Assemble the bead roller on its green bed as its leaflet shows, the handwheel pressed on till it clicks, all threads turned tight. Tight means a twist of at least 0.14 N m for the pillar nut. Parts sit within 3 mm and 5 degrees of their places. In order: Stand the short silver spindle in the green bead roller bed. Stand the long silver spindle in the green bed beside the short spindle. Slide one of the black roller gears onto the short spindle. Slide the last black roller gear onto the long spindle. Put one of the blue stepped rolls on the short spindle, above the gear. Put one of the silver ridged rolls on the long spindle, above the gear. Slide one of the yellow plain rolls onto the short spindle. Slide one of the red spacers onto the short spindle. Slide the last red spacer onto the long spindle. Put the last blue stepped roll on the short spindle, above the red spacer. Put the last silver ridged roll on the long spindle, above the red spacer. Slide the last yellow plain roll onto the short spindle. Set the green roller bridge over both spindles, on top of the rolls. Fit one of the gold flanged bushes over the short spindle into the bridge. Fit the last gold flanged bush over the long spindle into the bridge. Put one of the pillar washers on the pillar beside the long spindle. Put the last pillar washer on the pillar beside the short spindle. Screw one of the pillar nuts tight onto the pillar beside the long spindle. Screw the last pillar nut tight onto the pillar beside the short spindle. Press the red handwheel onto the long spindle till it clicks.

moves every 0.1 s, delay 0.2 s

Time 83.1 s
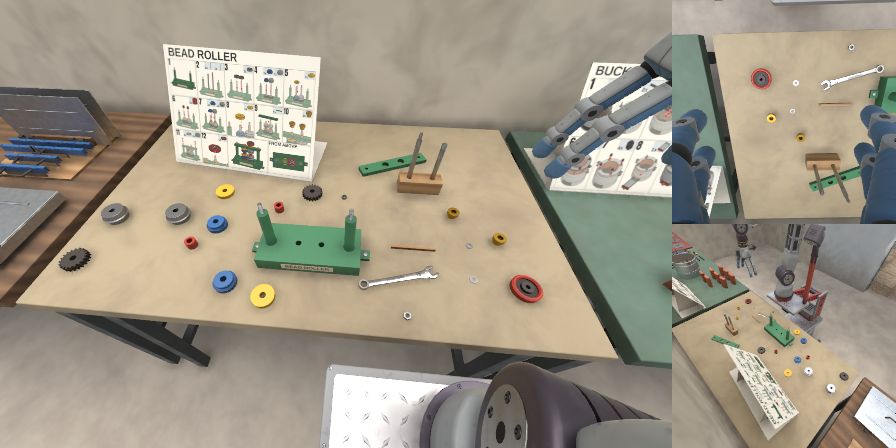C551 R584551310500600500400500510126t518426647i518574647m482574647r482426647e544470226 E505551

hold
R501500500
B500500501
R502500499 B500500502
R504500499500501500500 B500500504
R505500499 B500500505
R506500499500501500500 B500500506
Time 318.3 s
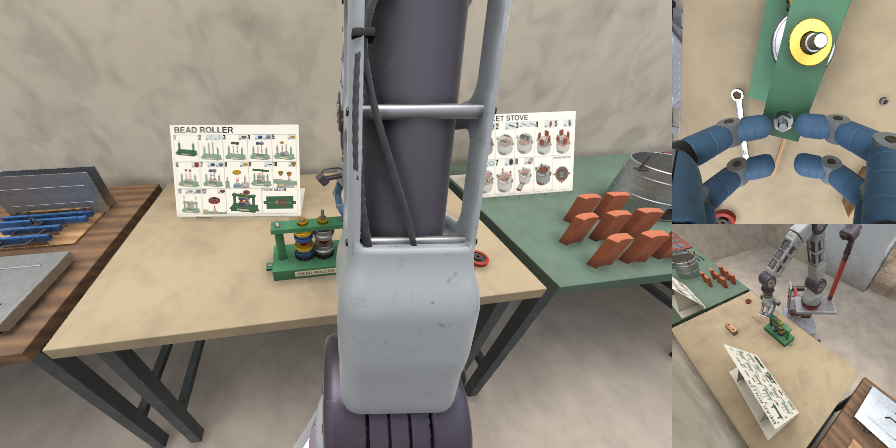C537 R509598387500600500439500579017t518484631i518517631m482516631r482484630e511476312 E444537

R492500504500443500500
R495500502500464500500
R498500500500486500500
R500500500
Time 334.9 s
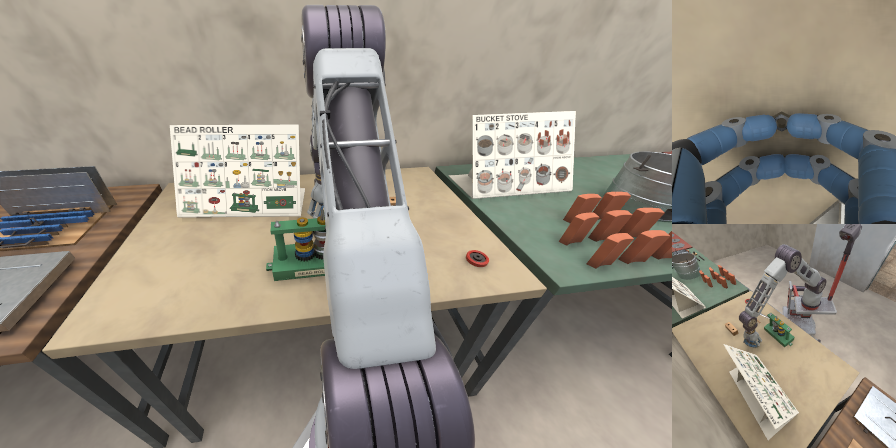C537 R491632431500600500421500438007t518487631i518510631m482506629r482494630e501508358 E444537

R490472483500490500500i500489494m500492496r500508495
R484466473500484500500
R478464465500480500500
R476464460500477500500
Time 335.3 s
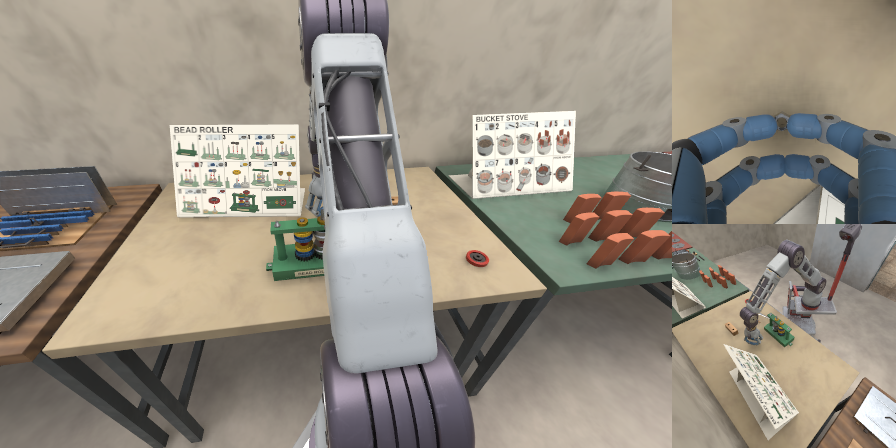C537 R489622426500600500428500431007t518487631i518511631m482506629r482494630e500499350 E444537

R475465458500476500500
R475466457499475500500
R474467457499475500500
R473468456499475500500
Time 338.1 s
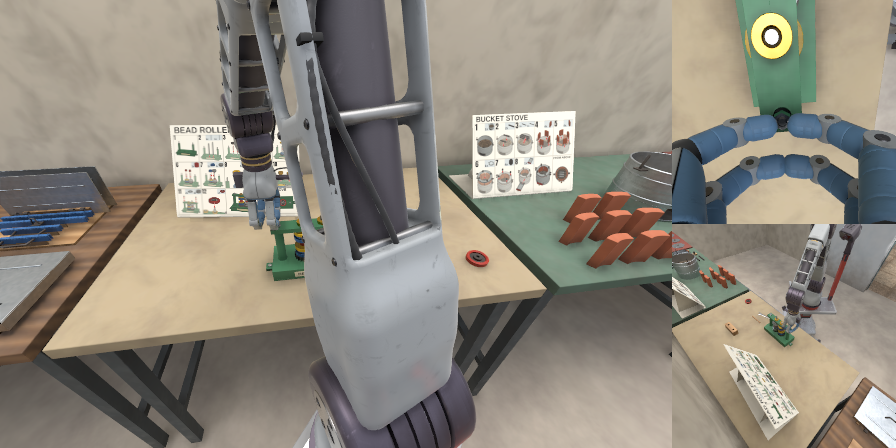C537 R459596378500600500499500400007t518488631i518511631m482506629r482494630e494477311 E444537

R502501508500552501500
R504502508500557500500
R506502507500559500500
R507501506500560501500
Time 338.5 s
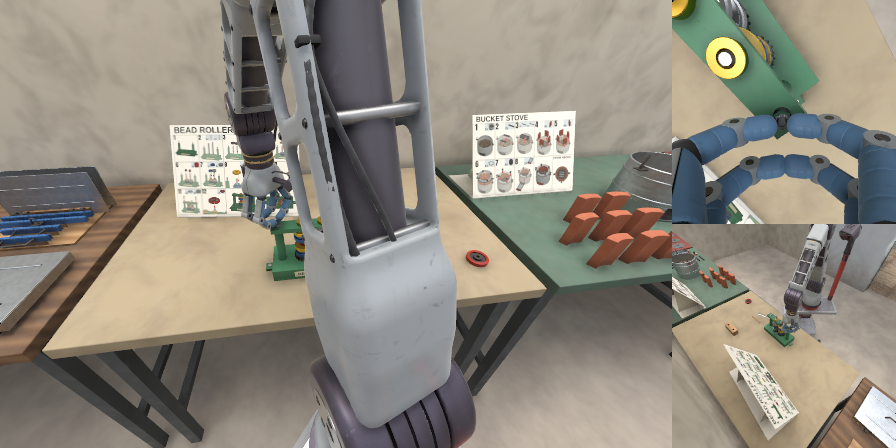C537 R460596381500600500434500425007t518487631i518511631m482506629r482494630e494477313 E444537

R508501504500560501500
R509502502500560500500
R509502500500560500500
R508501498500561500500
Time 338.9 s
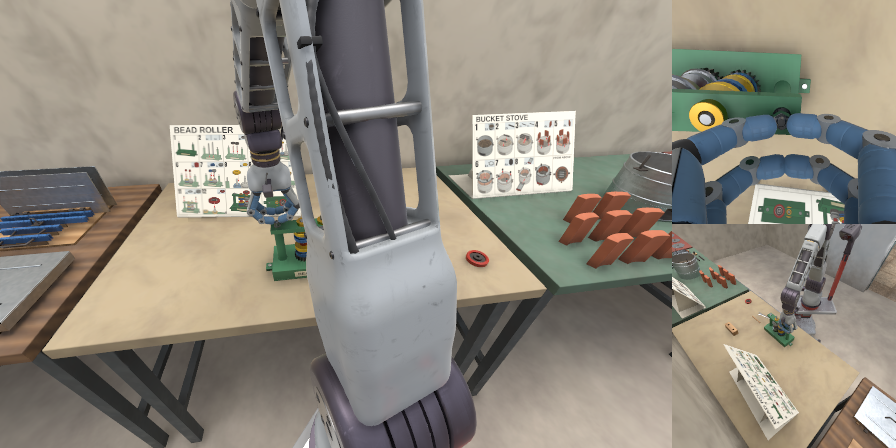C537 R463596383500600500400500501007t518487631i518510631m482506629r482494630e495478313 E444537

R508501496501561500500
R507502494501560500500
R505502493500560500500
R503502492500560500500
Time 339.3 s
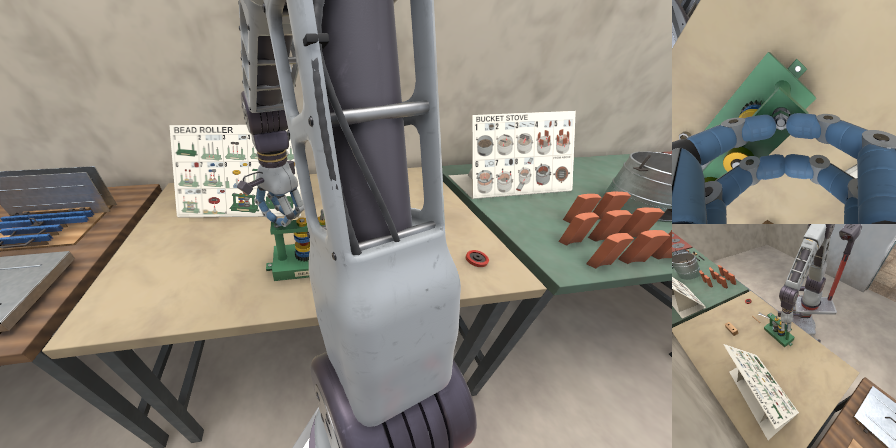C537 R467596381500600501436499577007t518487631i518510631m482506629r482494630e497477312 E444537

R501501491500560500500
R499501491501560500500
R497502491500561500500
R495502492500560500500
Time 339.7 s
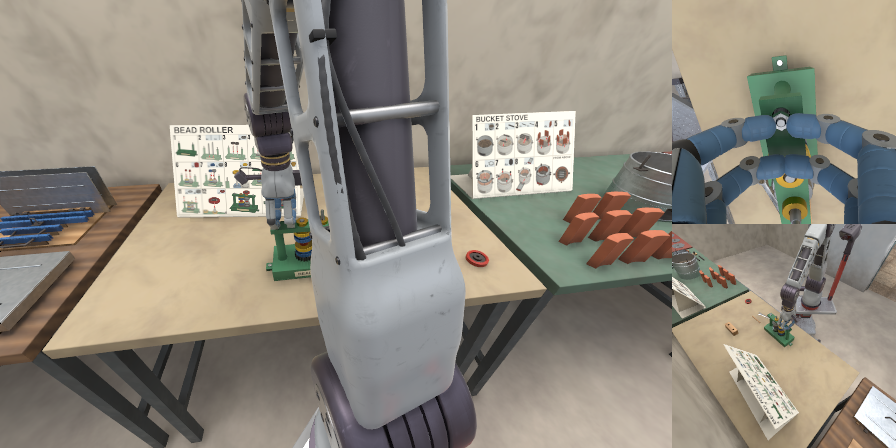C537 R468596378500600500517500599007t518487631i518510631m482506629r482494630e498476309 E444537

R494501493500560500500
R492501494500560500500
R491501496500560500500
R490501497500560500500
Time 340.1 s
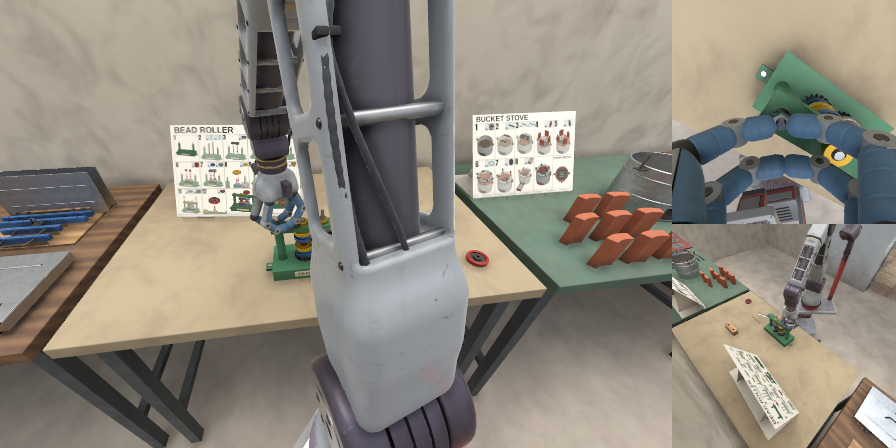C537 R466596374500600500586500551007t518487631i518510631m482506629r482494630e498475307 E444537

R489501500500560500500
R489501502500560500500
R490501504500560500500
R492501505500556501500
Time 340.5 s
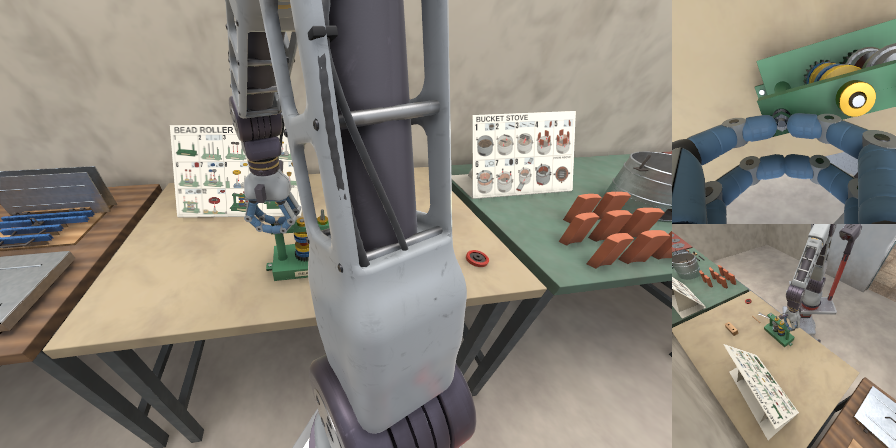C537 R462597374500600500595500468007t518488631i518511631m482506629r482494630e496475307 E444537

R495501504500536500500
R497501502500514500500
hold
hold
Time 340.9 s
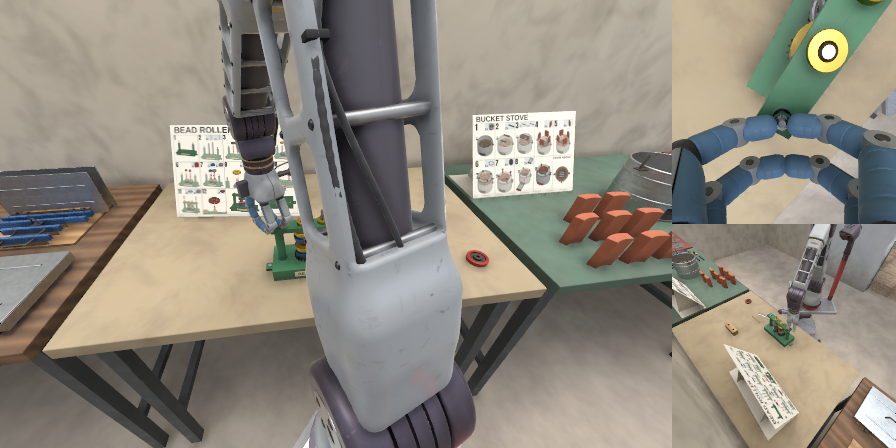C537 R460597375500600500565500424007t518488631i518511631m482506629r482494630e495476308 E444537

R500501500500498500500t500505498i499491496m500494497r500506497
R500501500500495500500t500502499i500497499m500498499r500502499
R501501500500490500500t500499500i500501500m500501500r500499500
R502501499500484500500
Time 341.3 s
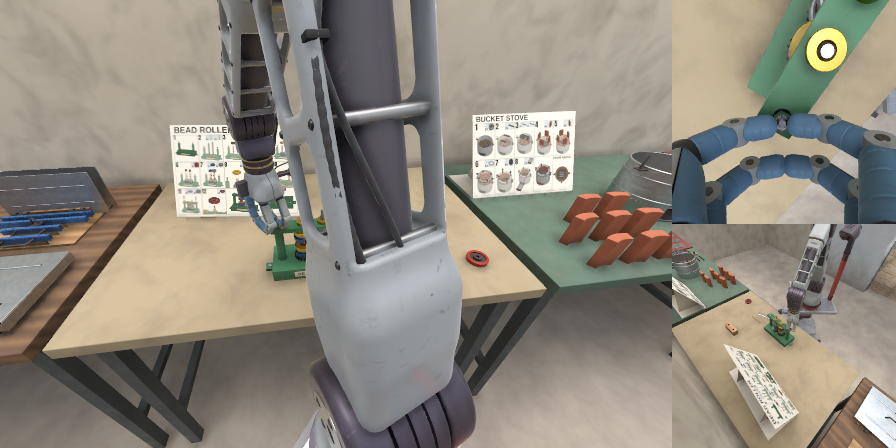C537 R460597375500600500567500426007t518488631i518511631m482506629r482494630e495476308 E444537

R504501498500473500500t500498500i500501500m500501500r500499500
R505501497500461500500t500498500i500501500m500501500
R507500498500451500500t500496500i500504500m500503500r500497500
R509500499500444500500t500496500i500506500m500507500r500493500
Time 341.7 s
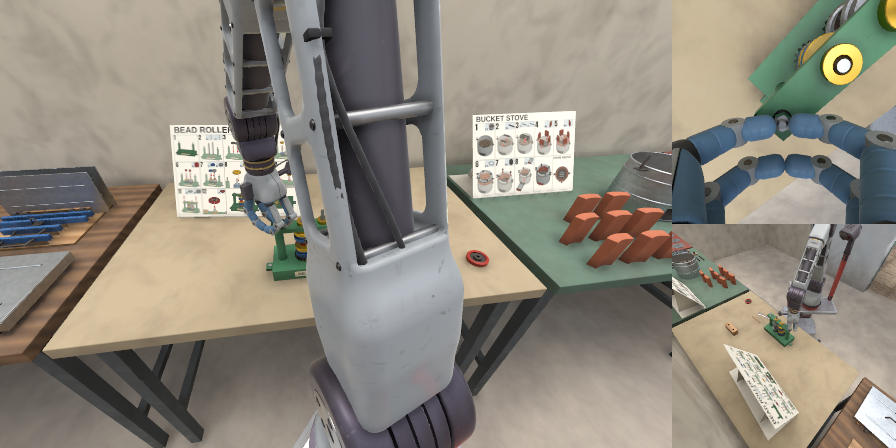C537 R462597374500600501589500455010t518486631i518512631m482508630r482493630e496475307 E444537

R509500501500441500500t500498500m500507500r500492500
R508500503500440500500i500502500m500506501
R508500505500440499500t500501500i500499500
R507500506500440499500
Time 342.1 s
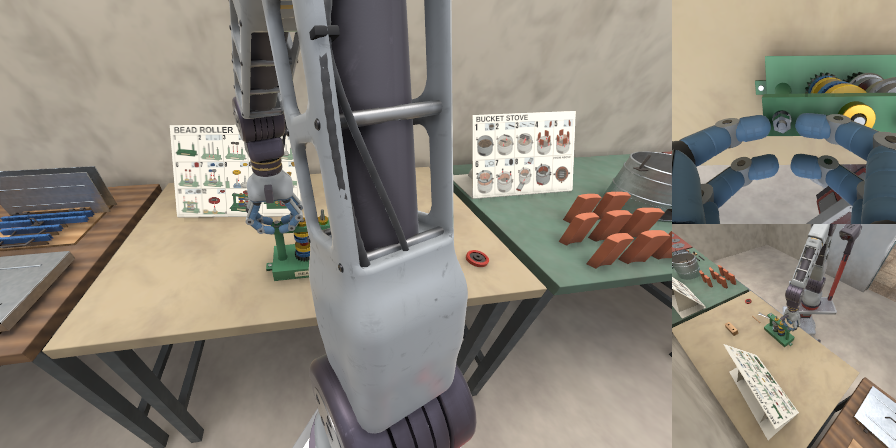C537 R465597374499600500593501536019t518483631i518518631m482514630r482486630e498475307 E444537

R505500507500440500500
R504500508500440500500
R502500509500441499500
R500500509500441499500
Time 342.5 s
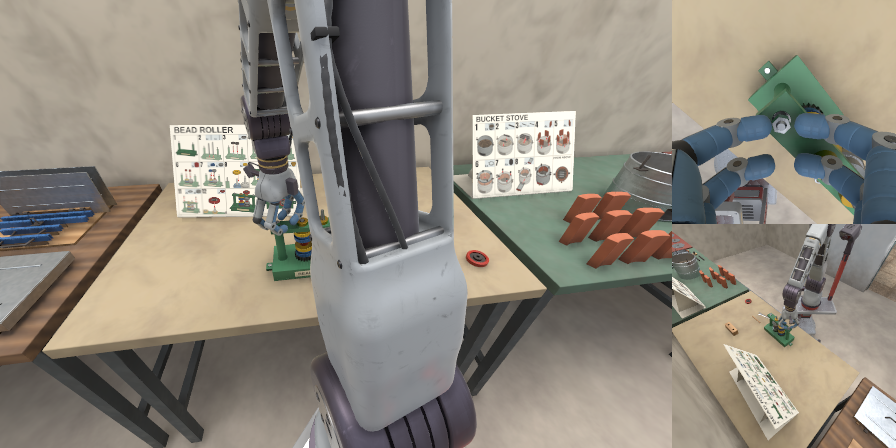C537 R468597377499600500533500595016t518484631i518516631m482516631r482484630e498476309 E444537

R498500509500440500500
R497500508500440500500
R495500507500440500500
R493500506500440499500
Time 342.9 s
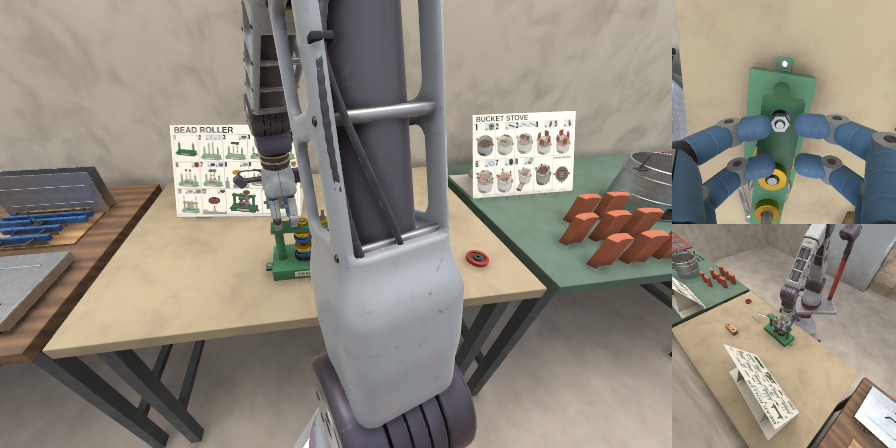C537 R467597381499600500449499586016t518484631i518516631m482516631r482484630e497477311 E444537

R492500504500440499500
R491500502500441500500
R491500501500441500500
R491500499500440500500
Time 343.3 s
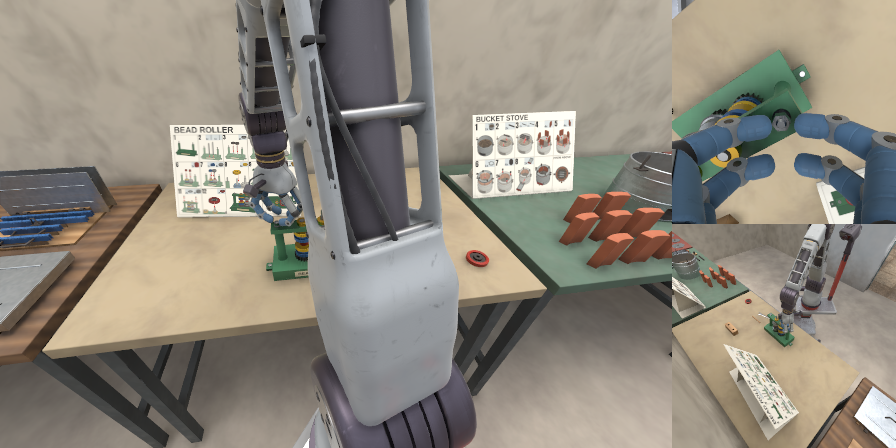C537 R464597383500600500402500517016t518484631i518516631m482516631r482484630e496477313 E444537

R492500497500440500500
R493500495500440500500
R494500494500440500500
R495499493500444500500
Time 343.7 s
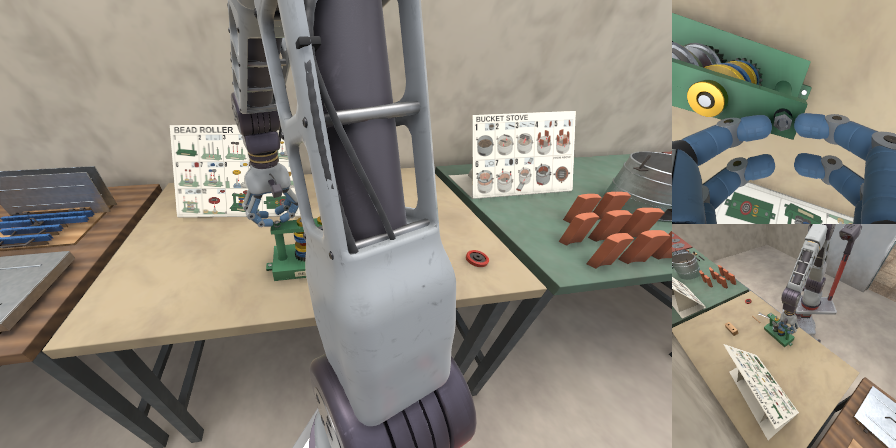C537 R461597381499600500423500436016t518484631i518516631m482516631r482484630e494478313 E444537

R497500496500465500500
R498500498500487500500
hold
hold
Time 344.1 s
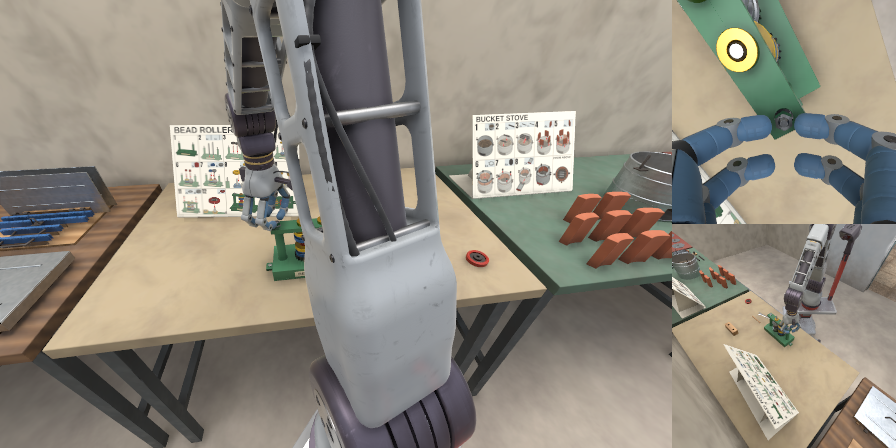C537 R459597380499600500466500406016t518484631i518516631m482516631r482484630e494477312 E444537

Rt500503500i500498500m500498500r500501500
Rt500506500i500495500m500495500r500505500
Ri500495500
Rt500504500i500495500m500495500r500505500
Rt500499500i500498500m500495500r500505500
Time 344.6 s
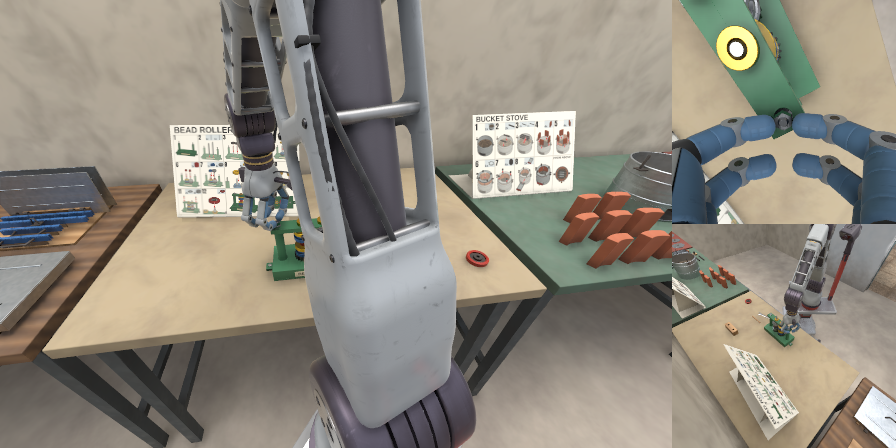C537 R459597380499600500466500406008t518488631i518513631m482512631r482488630e494477312 E444537

Ri500500499m500495500r500505500
Rm500495500r500505500
Rt500500499i500499499m500498499r500502500
Rt500505498i500493497m500495497r500505497
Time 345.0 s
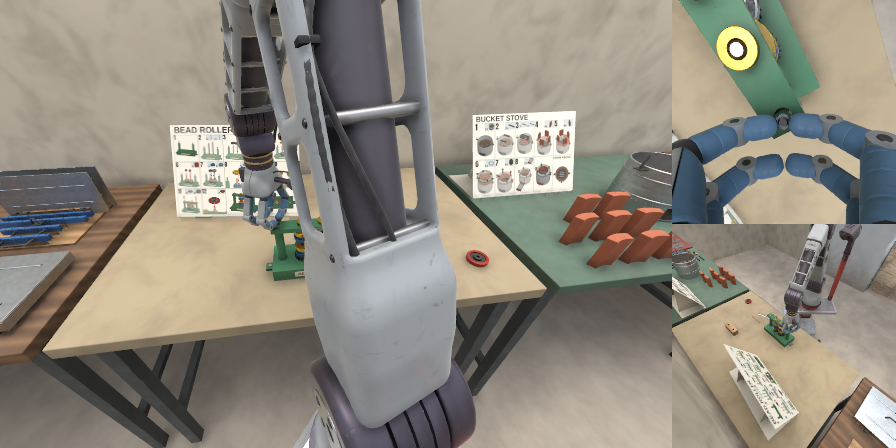C537 R459597380499600500466500406009t518487631i518512630m482507631r482493631e494477312 E444537

Rt500505497i500492496m500494495r500505496
Rt500504498i500493497m500495497r500504497
Ri500492497r500504498
R501500501500501500500t501505497i500491496m500495497r500505497
R501500502500507500500m500494497r500506497
R502501503500516500500t500506497i500490495m500493496r500507496
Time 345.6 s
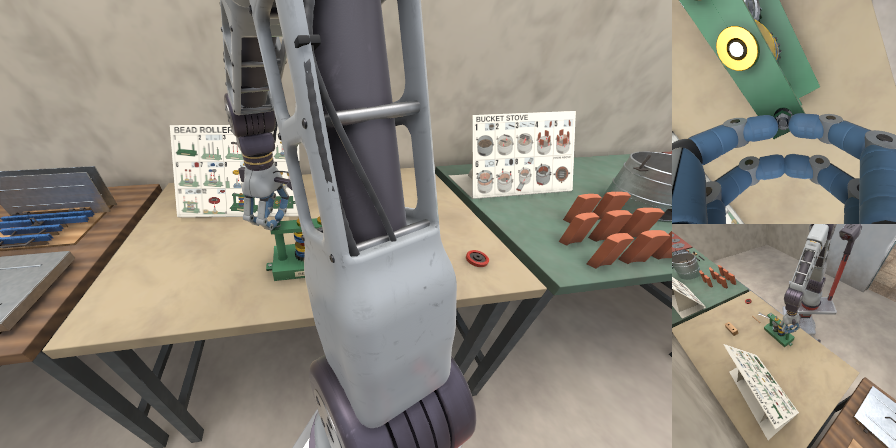C537 R459597380499600500465500406007t518488630i518512631m482506630r482494629e494477312 E444537

R503501504500529500500i500489494m500492496
R504501505500541500500t500507496i500488493m500491495r500508495
R506501505500551500500
R508501504500557500500t500508496i500486492m500490494r500510494
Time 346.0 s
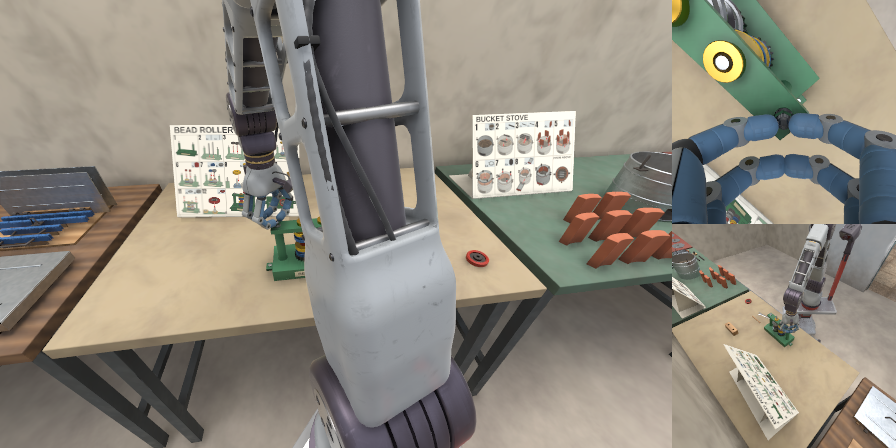C537 R460597381500600500433500426007t518488630i518512631m482506630r482494629e494478313 E444537

R509501503500559500500
R509501501500559500500t500509495i500485491m500489493r500511493
R509501499500560500500t500509494i500484490m500488492r500512492
R508501497500560500500
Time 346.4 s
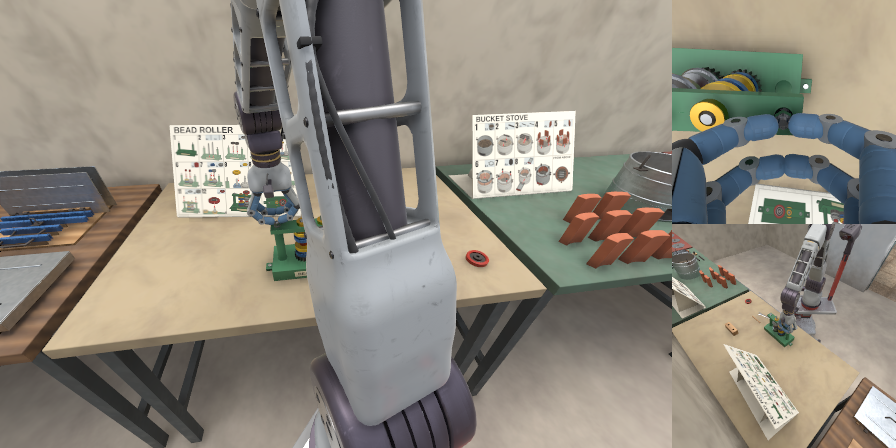C537 R464597383500600500400500500007t518488630i518512631m482505629r482494629e495478313 E444537

R507501495500560500500t500511493i500483489m500487491r500513492
R506501494501560500500
R505501492501560500500t500512493i500482488m500485490r500514491
R503501491500560501500
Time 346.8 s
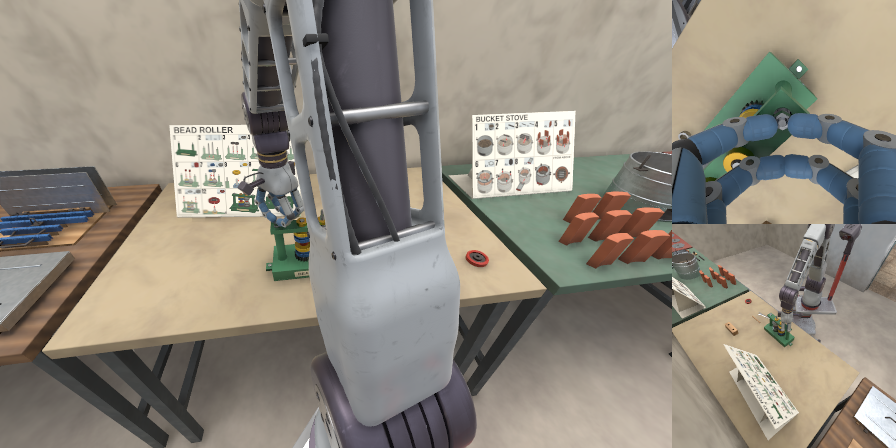C537 R467597381500600500436500577007t518488630i518511631m482505629r482495629e497477312 E444537

R500501491500560501500t500513492i500481487m500484489r500515490
R498501491500560500500i500480486r500516489
R496501492500560500500t500514491i500479486m500483488
R494501492500560500500i500478485m500482487r500517488
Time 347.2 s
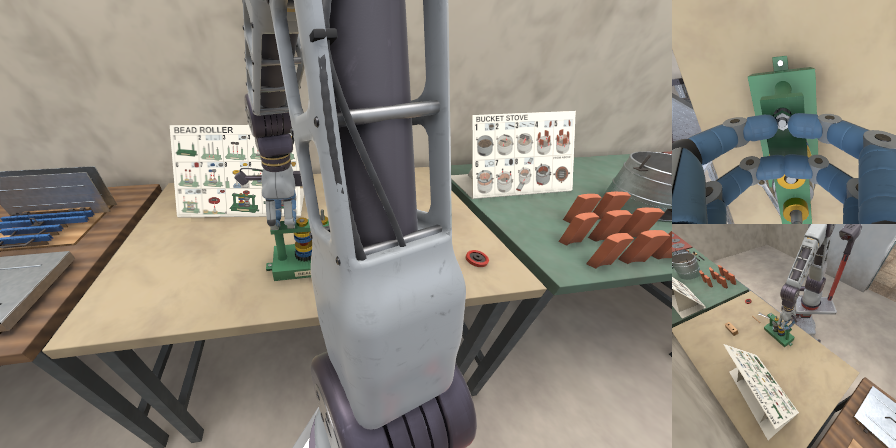C537 R468597377500600500517500599007t518488631i518511631m482505629r482495629e498476309 E444537

R492501494500560500500t500515490i500478484r500518487
R491501495500560500500i500477484m500481486
R490501497500560500500t501516489i500476483r500519486
R490501499500560500500i500476482m500480485r500520485
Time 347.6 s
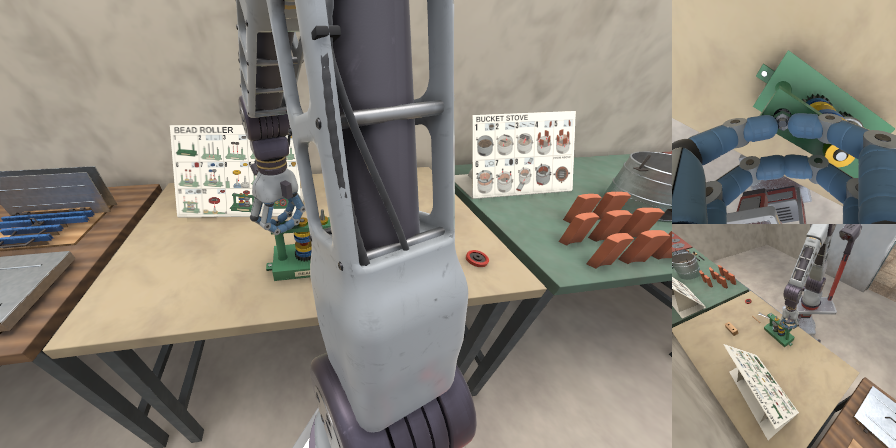C537 R466597374500600500586500551007t518488631i518511631m482505629r482495629e498475307 E444537

R489501501500560500500
R490501503500560500500
R490501505500559500500
R492501507500555500500i500475481m500479484
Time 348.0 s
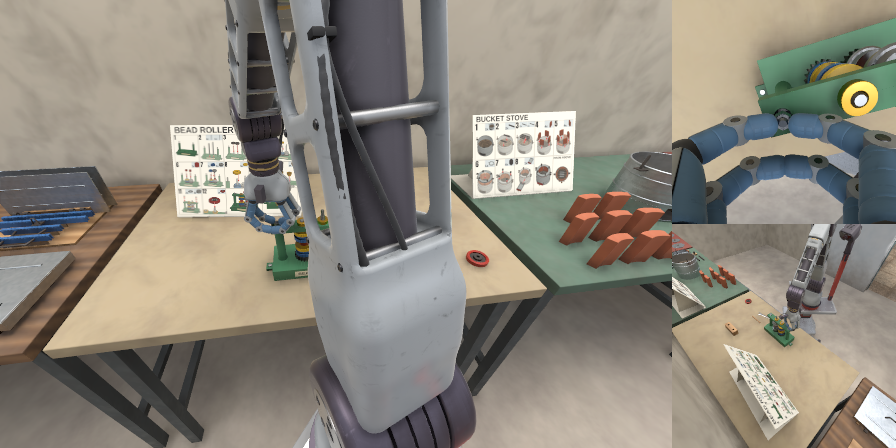C537 R462597374500600500594500467007t519488631i518511631m482505629r482495629e496475307 E444537

R495501505500536500500
hold
hold
hold
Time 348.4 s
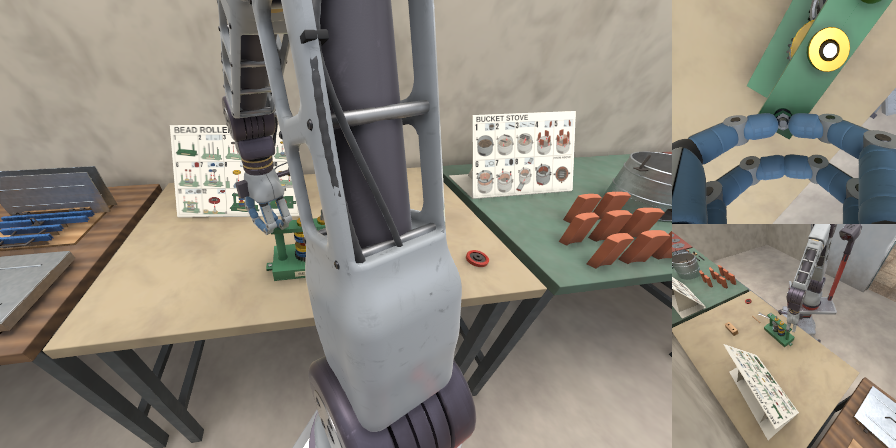C537 R460597375500600500565500424007t519488631i518512631m482505629r482495629e495476309 E444537

R500501501500498500500t499509495i500486492m500489493r500511493
R501501501500495500500t500499500i500499500m500499500r500501500
R501501501500490500500i500501500m500501500r500499500
R502501500500483500500
R503501498500472500500t500498500i500501500m500500499
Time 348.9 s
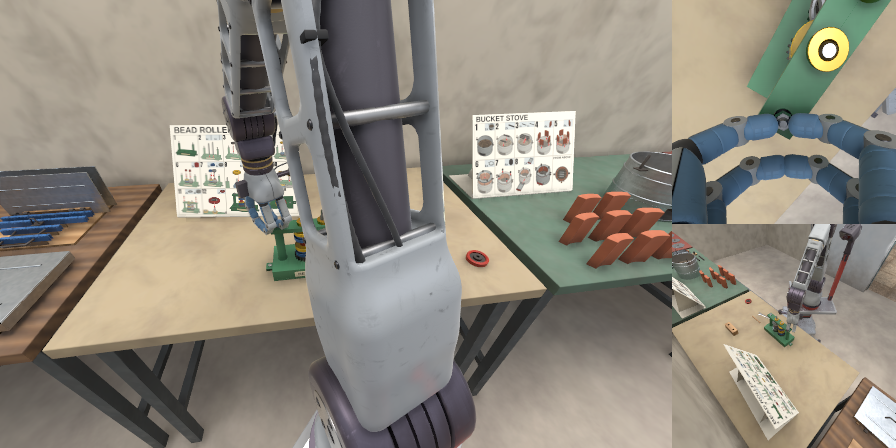C537 R460597375500600500568500426007t519488630i518512631m482506630r482494629e495476309 E444537

R505500497500461500500t500498500i500501500m500500499r500499499
R507500498500451500500t500495500i500505500m500504500r500496500
R508501499500444500500t500496500i500506500m500508501r500493501
R509501500500441500500t500498500i500503500m500508501r500493501
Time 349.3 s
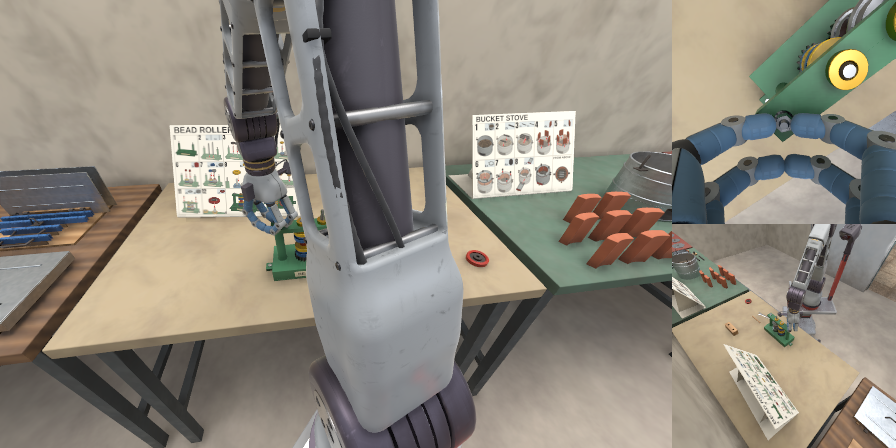C537 R462597374500600500593500463011t519486630i518514631m482507629r482492629e496475308 E444537

R509500502500440500500i500500499
R508499504500440500500i500498500r500497501
R507500505500440499500t499501500
R505500506500440499500i500499500m500501500
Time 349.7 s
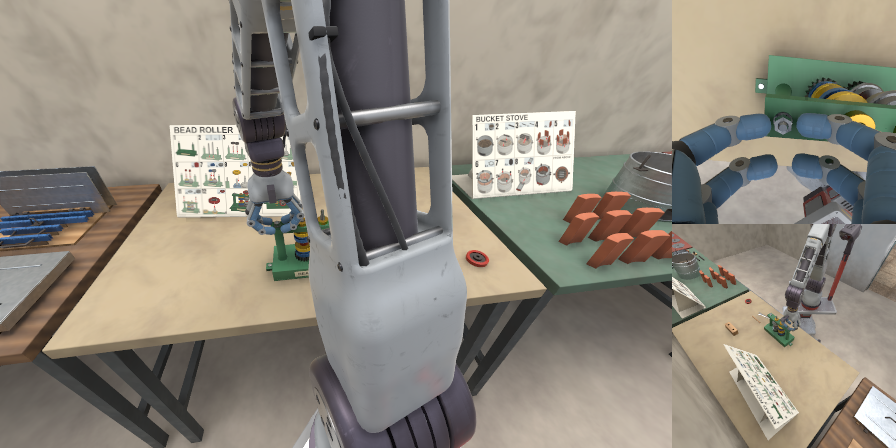C537 R466597374499600501589500546018t519483631i518517631m482515630r482485630e498475307 E444537

R504500508500440500500
R502500509500440500500
R501500509500441499500
R499500509500441499500
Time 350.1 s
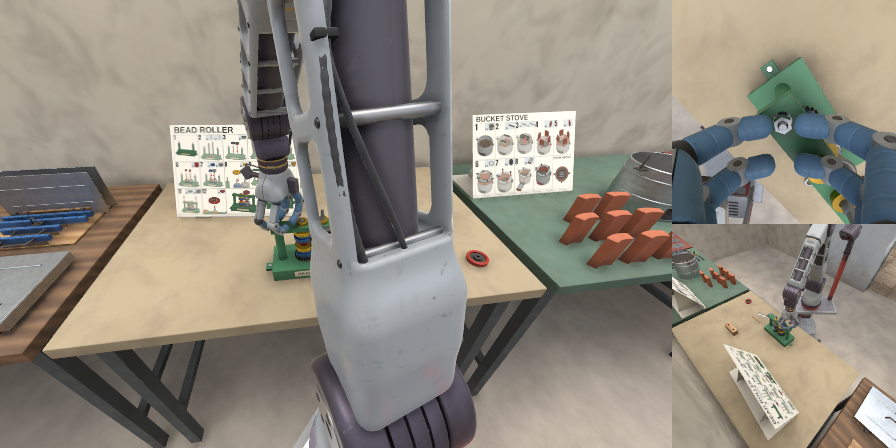C537 R468597377499600501522500597016t518484631i518516631m482516630r482485631e498476309 E444537

R497500508500440500500
R495500507500440500500
R493500506500440500500
R492500505500440499500
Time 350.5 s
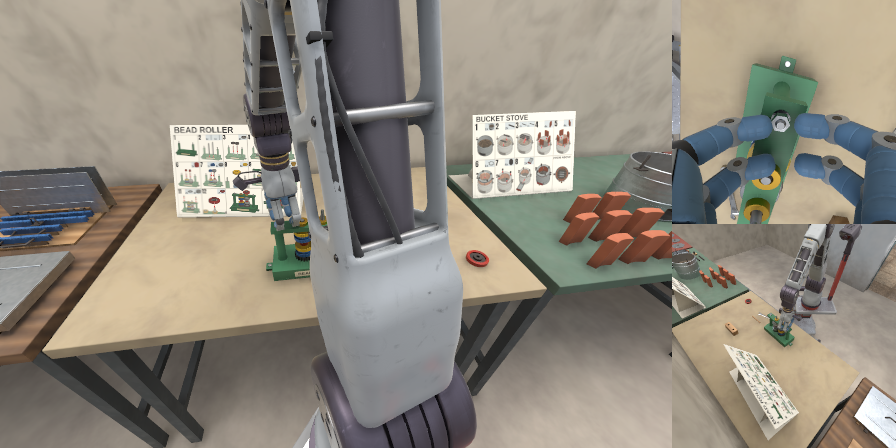C537 R467597381499600501440499580016t518484631i518516631m482516630r482485631e497477312 E444537

R492500503500440499500
R491500500500441500500
R491500499500441500500
R491500497500440500500
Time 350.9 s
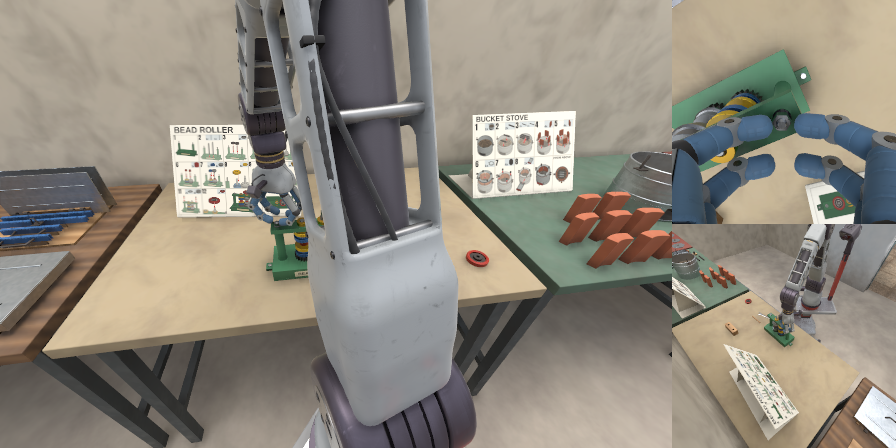C537 R464597383500600500400500506016t518484631i518516631m482516630r482485631e495478313 E444537

R492500496500440499500
R494500494500440500500
R495500493500444500500
R497500495500465500500
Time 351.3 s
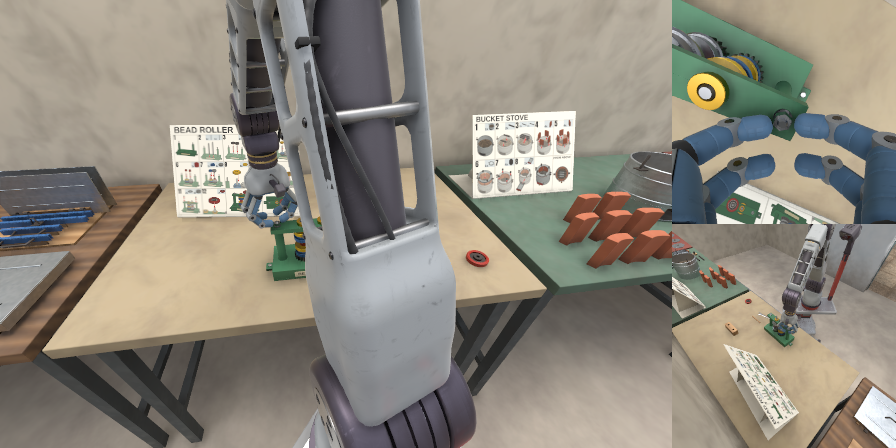C537 R460597381500600500430500428016t518484631i518516631m482516630r482485631e494478313 E444537

R499500498500486500500
hold
hold
Rt500502500i500498500m500499500r500502500
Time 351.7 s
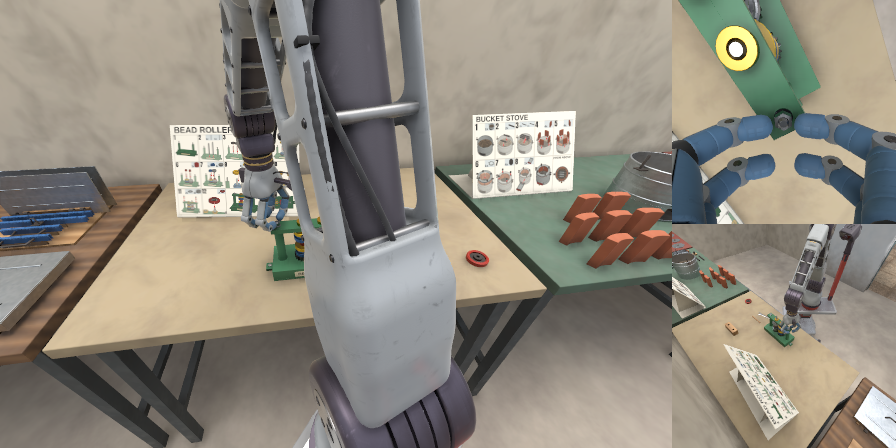C537 R459597380499600500467500406016t518484631i518516631m482516630r482485631e494477312 E444537

Rt500505500i500495500m500495500r500505500
hold
Rt500504500i500495500m500495500r500505500
Rt500501500i500499500m500495500r500505500
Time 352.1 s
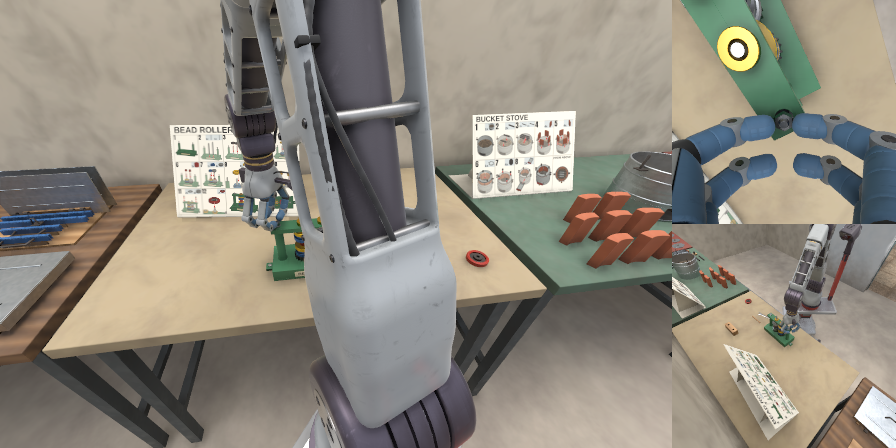C537 R459597380499600500467500406008t518488631i518513631m482513630r482488631e494477312 E444537

Rt500498500m500495500r500505500
Ri500500499m500495500r500505500
Rm500495500r500504500
Rt500504498i500494497m500496497r500505497
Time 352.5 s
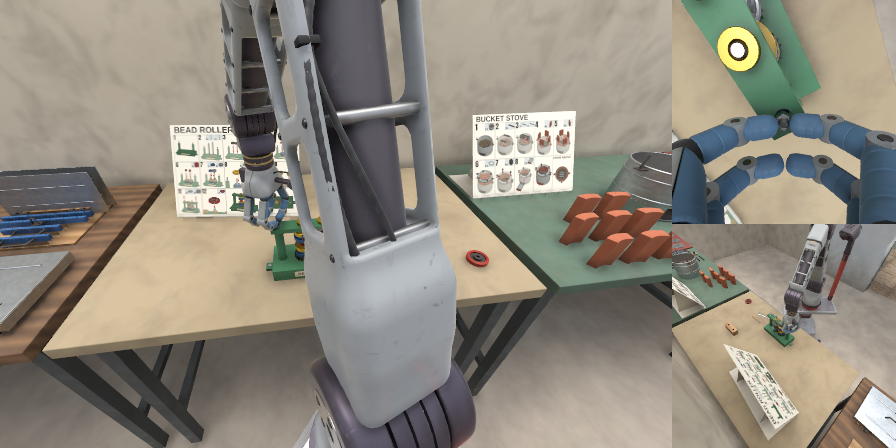C537 R459597380499600500467500406010t518487631i518513631m482507631r482493631e494477312 E444537

hold
Rt500505498i500493497m500496496r500505496
Ri500493497
R500500501500502500500t500505498i500492496m500495497r500505497
R500500502500508500500i500491496m500494497r500506497
R501500503500516500500t500506497i500490495m500493496r500507496
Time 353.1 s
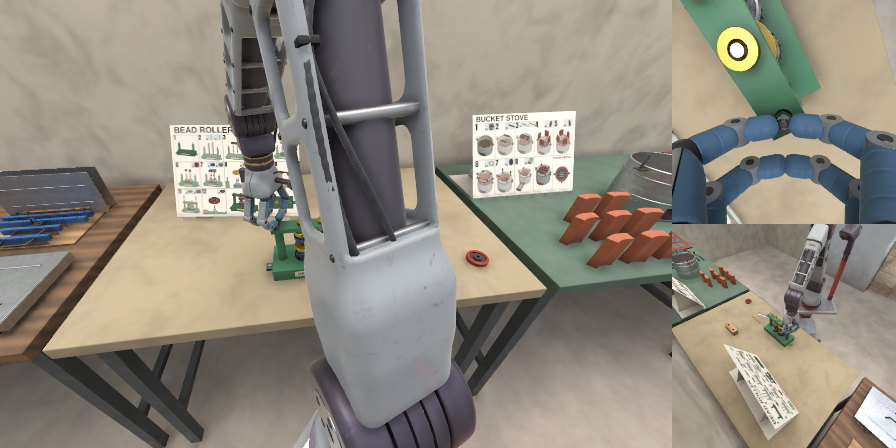C537 R459597380500600500466500406007t518488630i518512631m482507629r482495630e494477312 E444537

R502500504500529500500
R503501505500541500500t500507496i500488494m500492495r500508495
R505501505500550500500i500487493m500491495r500509494
R507501505500556500500
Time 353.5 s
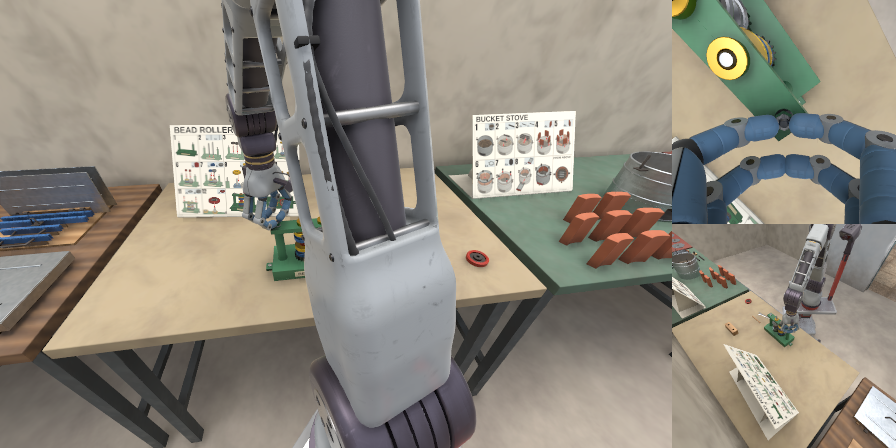C537 R460597381500600500439500421007t518489631i518512631m482506629r482495630e494478313 E444537

R508501503500559500500t501508495i500486492m500490494r500510493
R508501502500560500500
R509501500500560500500t500510494i500485491m500488493r500512492
R508501497501560500500
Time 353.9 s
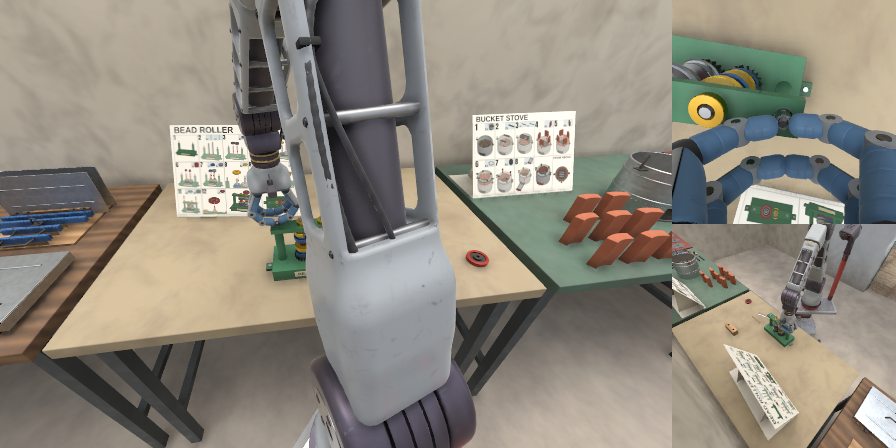C537 R463597383500600500401500490007t518488631i518511631m482506629r482495629e495478314 E444537

R507501495501560500500t500511493i500484490m500487492r500513491
R506501494500560501500
R505501493500560501500t500513492i500483489m500486491r500515490
R503501492500560500500i500482488m500485490
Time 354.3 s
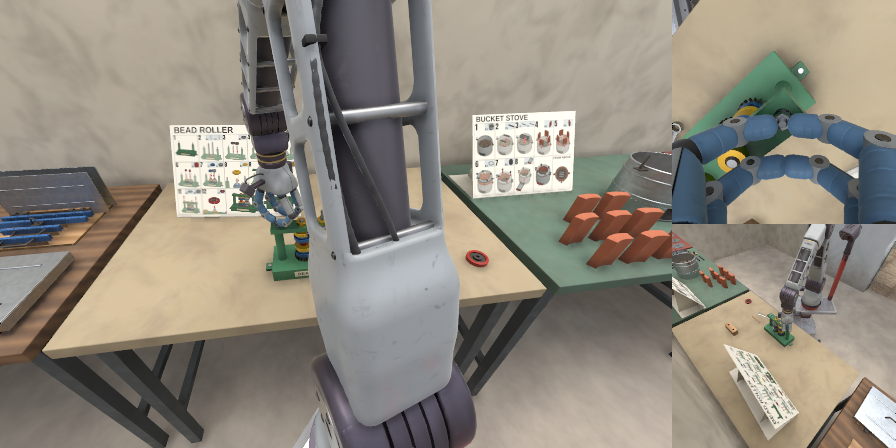C537 R467597381500600500428500569007t518488631i518511631m482506629r482495629e497477312 E444537

R500501491500560500500t500514491i500481487r500516489
R498501491500560500500m500484489r500517488
R496501492500560500500i500480486m500483489
R495501493500560500500t500515490i500479485m500482488r500518487
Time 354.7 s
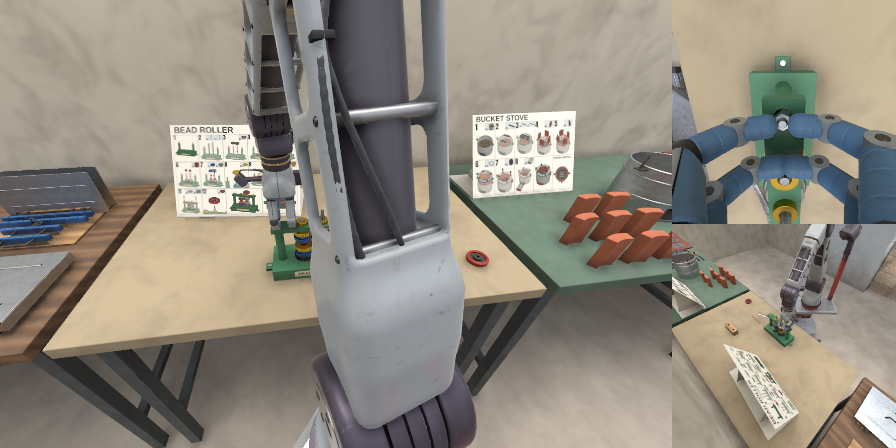C537 R468597378499600500506500600007t518488631i518511631m482506629r482495629e498476309 E444537

R493501494500560500500
R491501495500559500500t500516489i500478484m500481487r500519486
R490501497500559500500
R490501499500560500500t500516488i500476482m500480485r500520484
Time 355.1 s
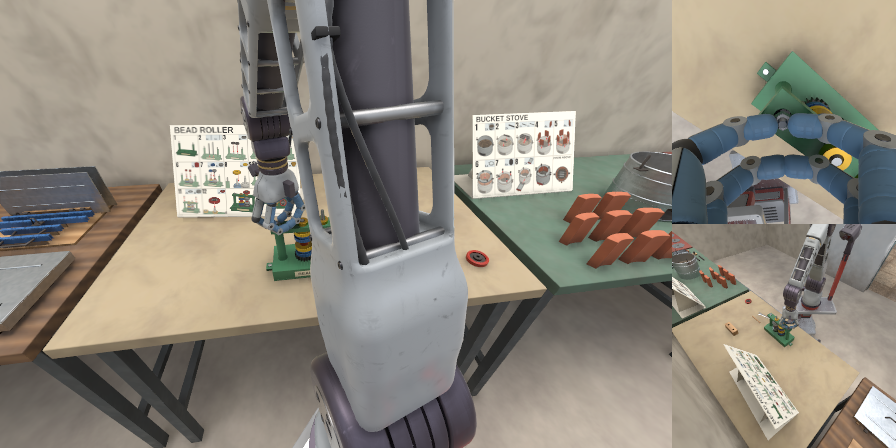C537 R467597374499600500580501560007t519488631i518511631m482506629r482495629e498475307 E444537

R490501501500560500500
R490501503500560500500
R490501505500560500500
R492501506500556500500
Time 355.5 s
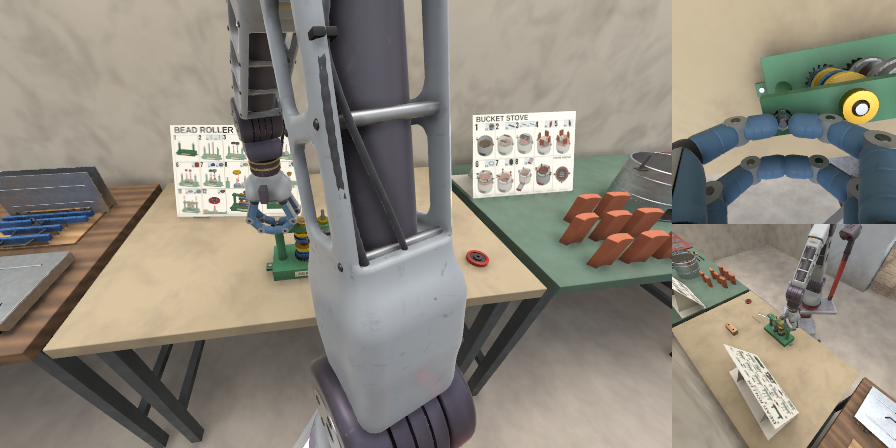C537 R463597373500600500598500478007t519488631i518511631m482505629r482495629e496475308 E444537

R495501505500535500500
R498501503500513500500
hold
hold
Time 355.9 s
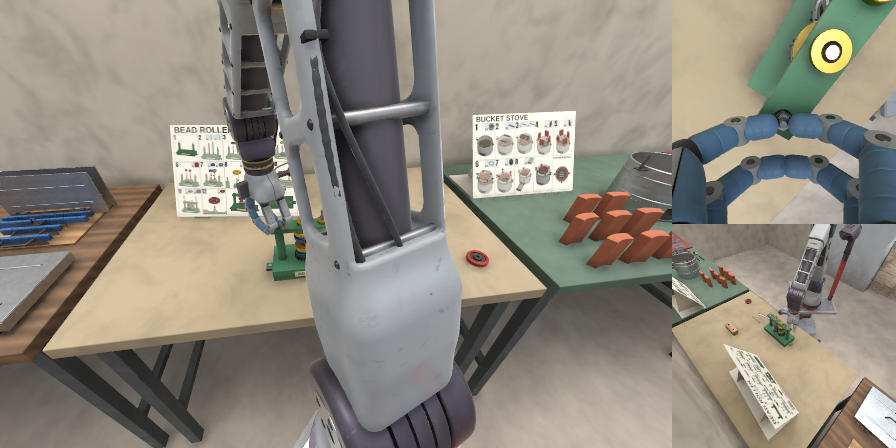C537 R460597375500600500565500424007t519489631i518512631m482505629r482495629e495476309 E444537

R500501501500497500500t500513491i501480487m500484489r500517488
R500501501500495500500t500505498i500492497m500494497r500506497
R501501500500490500500t500499500i500499500m500499500r500501500
R502501499500483500500i500501500m500501500r500499500
